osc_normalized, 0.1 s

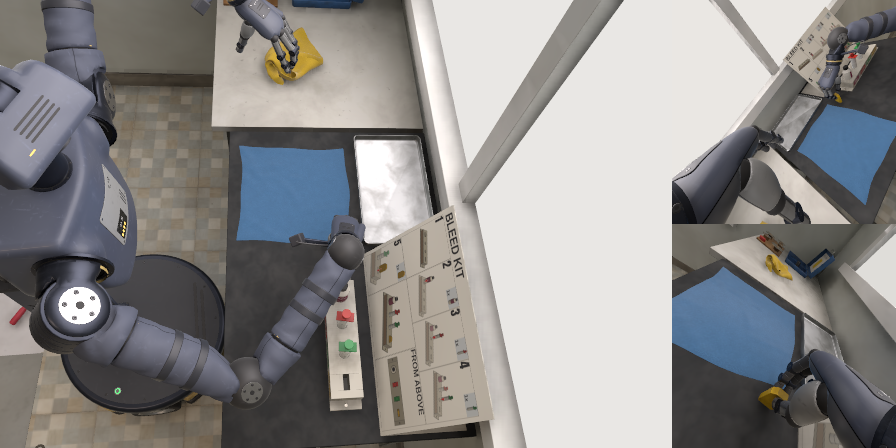R 572 -39 873, 0 0 -100, 32 95 0, 7, tips 16 35 124, 23 58 125, 6 56 126, -10 40 63, -21 40 56. L 441 310 1133, 0 0 -100, -86 52 0, 96, tips 15 12 123, 21 -106 124, 4 -106 125, -13 -107 122, -28 -104 102. Base. Camera 368 -518 1995, 17 42 -89, 98 -16 11

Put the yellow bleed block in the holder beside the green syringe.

[0.000, 0.001, 0.037, 0.000, 0.000, 0.000, 1.00, 0.000, 0.000, 0.000, 0.000, 0.000, 0.000, 0.000, 0.000, 0.000, 0.000, 0.000, 0.000, 0.000, 0.000, 0.000, 0.000, 0.000, 0.000, 0.000, 0.000, 0.000, -1.00, 0.000, 0.000, 0.000, 0.000, 0.000, 0.000, 0.000, 0.000, 0.000, 0.000, 0.000, 0.000, 0.000, 0.000, 0.000, 0.000, 0.000, 0.000]
